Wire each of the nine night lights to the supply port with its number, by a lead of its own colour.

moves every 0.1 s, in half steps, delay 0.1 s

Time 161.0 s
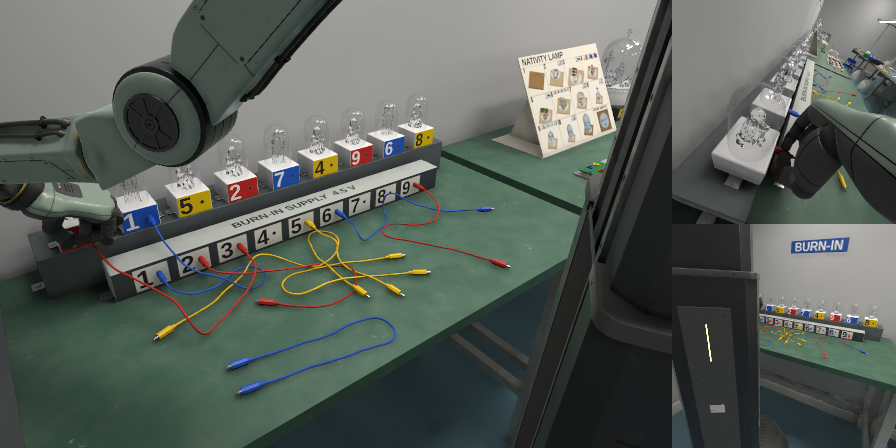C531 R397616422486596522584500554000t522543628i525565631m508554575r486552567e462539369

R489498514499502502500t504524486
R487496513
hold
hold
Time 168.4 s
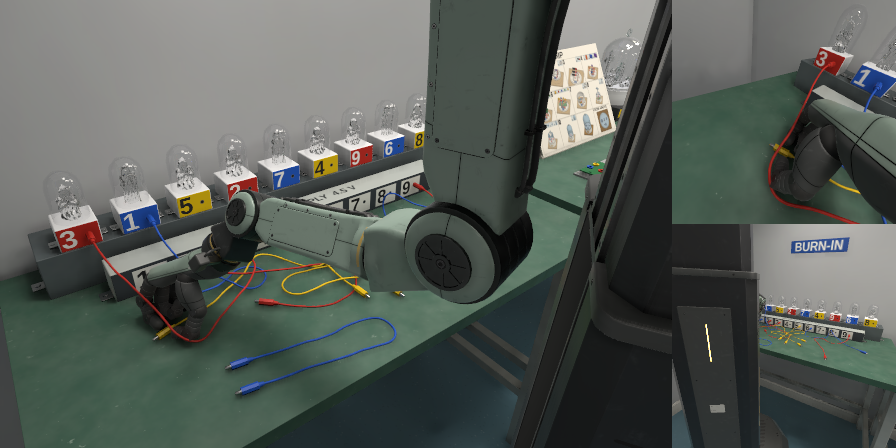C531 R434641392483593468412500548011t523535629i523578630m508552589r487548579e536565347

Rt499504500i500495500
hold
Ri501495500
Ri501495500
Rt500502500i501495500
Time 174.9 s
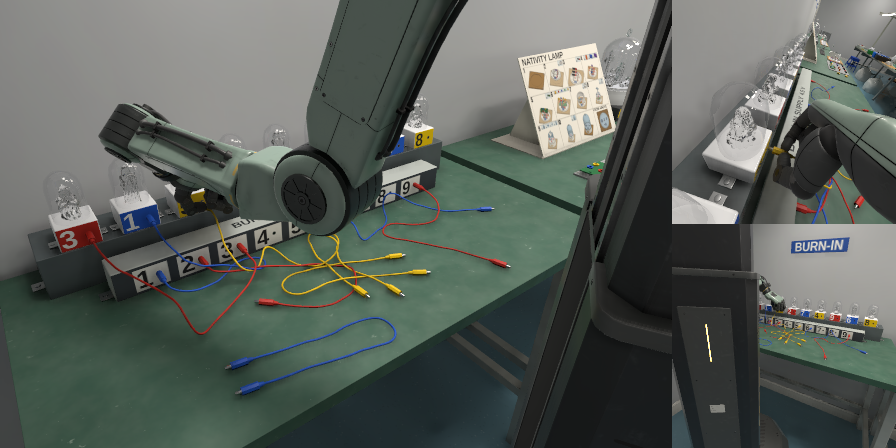C531 R441615451482594529585500553000t522542629i525565631m508554576r487552567e501561370

Rt502511495i502489494r500500501
Rt504513494i503487492
Rt504515493i503485491
Rt504517491i504483489
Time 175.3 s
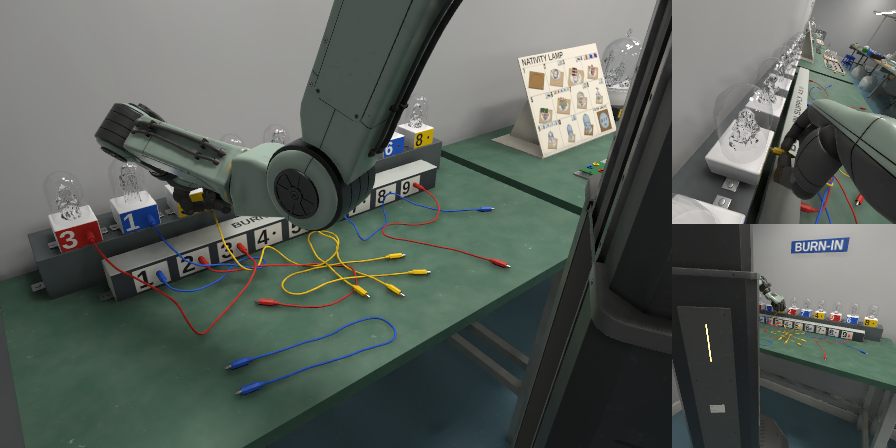C531 R440615452483594530586500551000t521542629i525565632m508554576r487552567e499560371

Rt505522488i505479486
Rt505524486i505477484
R496500507t505525485i505476483
R494500510
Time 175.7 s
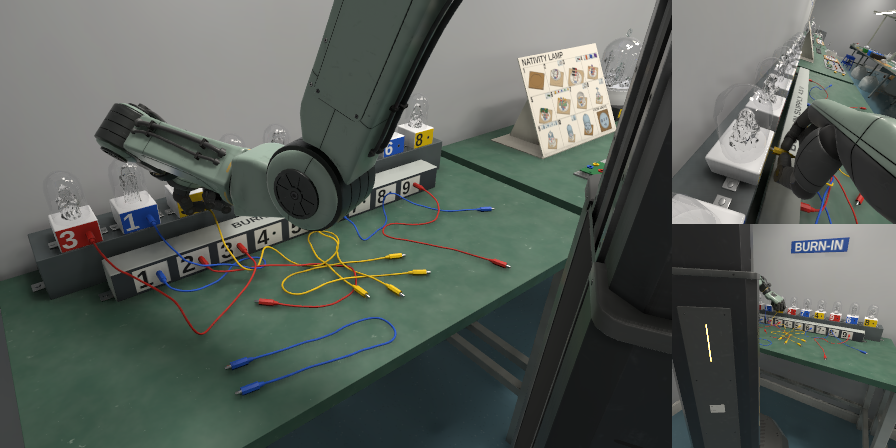C531 R440615452483594530586500551000t521543629i525565632m508554576r487552568e499560371

R490500512498502499500
R489500514
R486498517
R484498518500502500500
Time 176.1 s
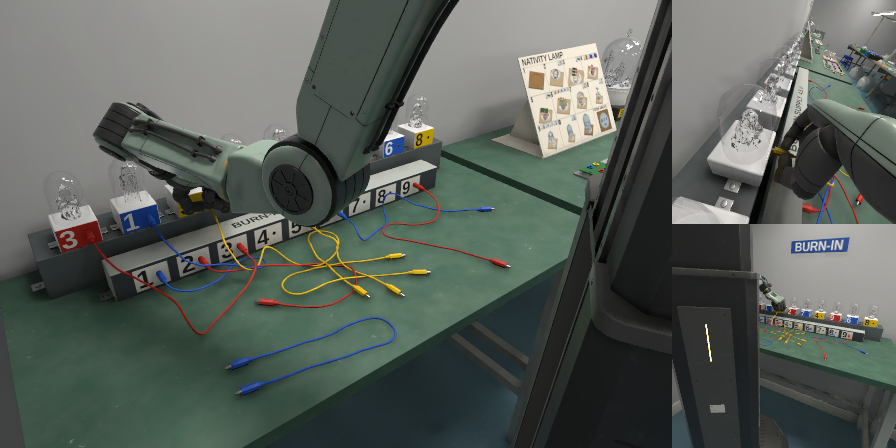C531 R440615452484594529587500550000t520543629i525566632m508554576r487552568e497559372

R483498520
R482498517497500501500
hold
R488496511
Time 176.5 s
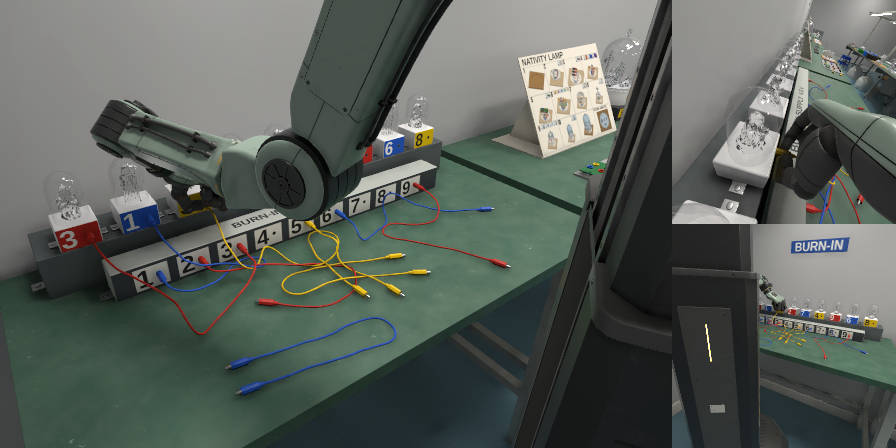C531 R439615453485595528587500549000t518543628i525566632m508554576r487552568e495558373

hold
hold
R494498506
R498500503t506519490i504481487
R499500502500500500500t502507497i501493496
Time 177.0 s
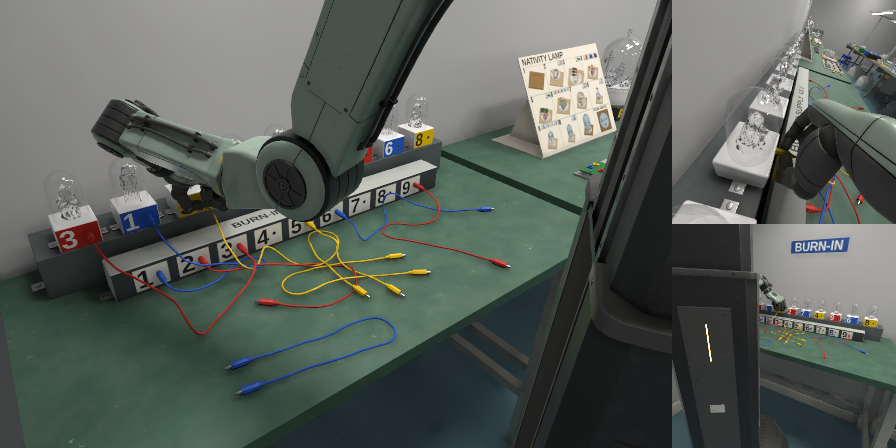C531 R439615453484594529587500549000t518543629i525566632m508554576r487552568e496558373

Rt499500500i500501500
Rt500499500
Ri500501500
Rt501499500i500501500
Rt501497500i500503500
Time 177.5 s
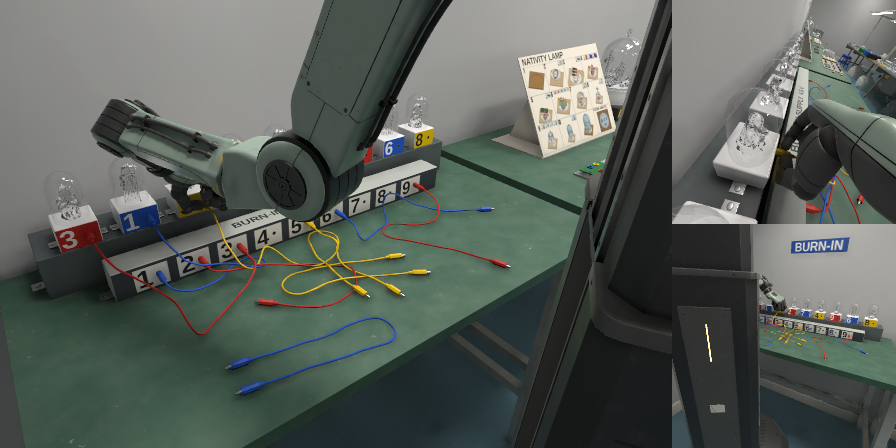C531 R439615454484594529587500549000t518542629i525567632m508554576r487552568e496558373

Rt501493500i499508499m500499504r500498503
Rt503490501i499512498m500499507r500497507
Rt503494500i499508499m500500507r500497508
Rt502499500i499503500m500500507r500499507
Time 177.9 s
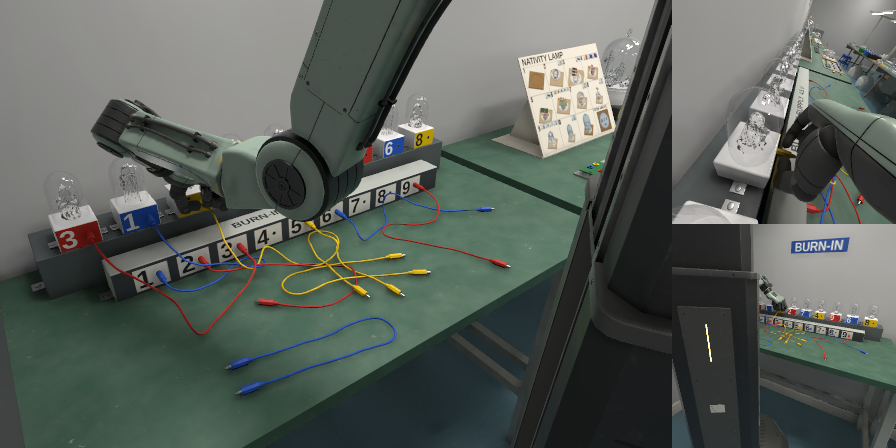C531 R439615454484595528587500549011t520535629i524576631m508553580r487550571e496558373

Rt501502499m500500506r500499505
R501498498m500499505
R504488493
R510480485r500500501
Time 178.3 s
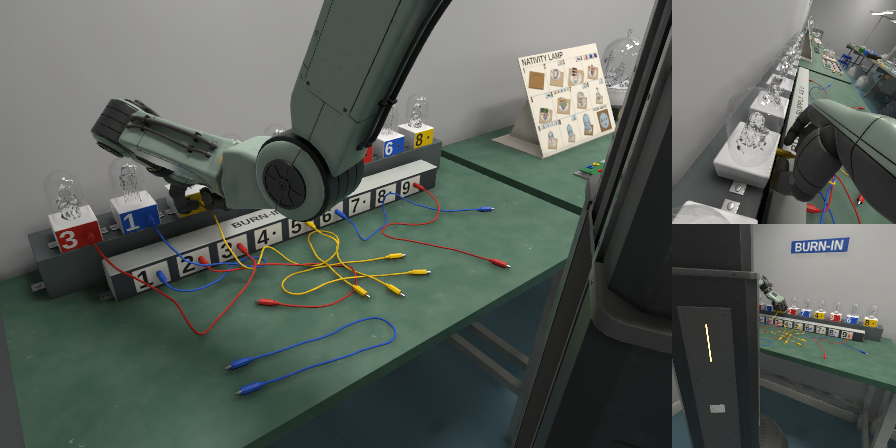C531 R439615454484595528587500549013t522534629i523579631m508552588r487548579e496558373

R518478476
R521478471
R520482472
R517488478
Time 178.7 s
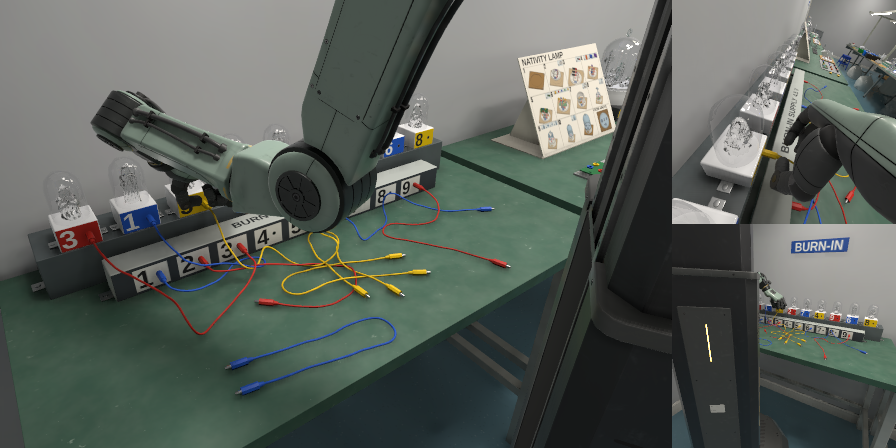C531 R443610448484594529587500549012t522534628i523579631m508552589r487548580e502561369

R509494489
hold
hold
hold
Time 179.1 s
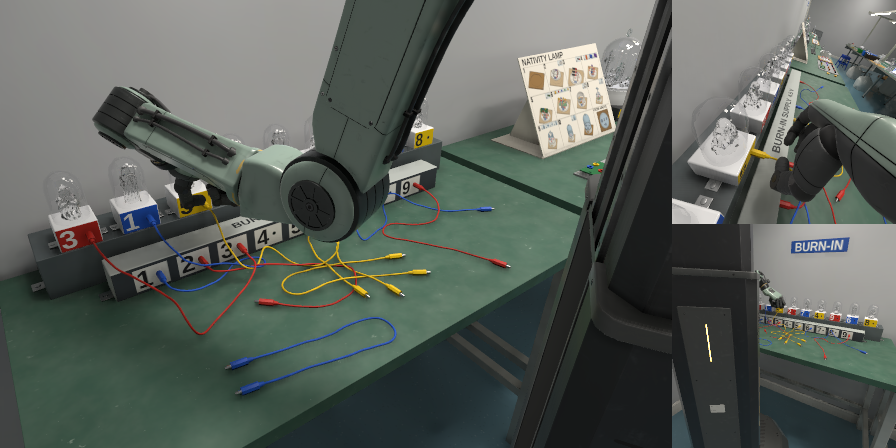C531 R444609446484595528587500549012t522534628i523579631m508552589r487548580e503561368

hold
R500502500e500492500
Re500482500
Re500476500
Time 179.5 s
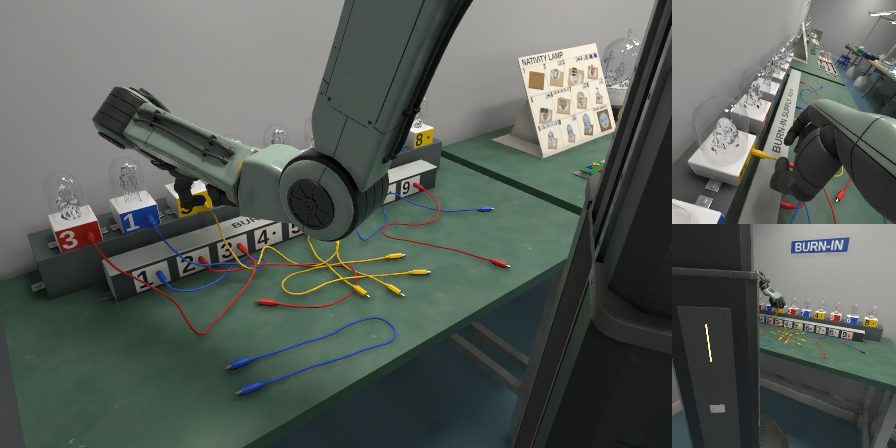C531 R444609446484595529587500549012t522534628i523579631m508552589r487548580e503560368

Re500470500
Re500468500
R499500497e500468500
Re500474500
